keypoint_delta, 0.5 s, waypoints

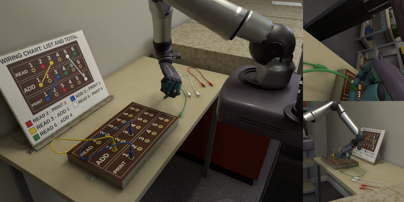R 65 515 873, -31 91 -27, 65 0 -76, 1, tips 18 36 106, 18 58 108, 6 45 63, -10 43 56, -22 42 50. Base. Camera 612, 0 52 85, 100 0 0

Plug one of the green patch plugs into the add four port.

R456444446553520561530520560t501506497i501494497m500500500r500500500l500500500 B500500500
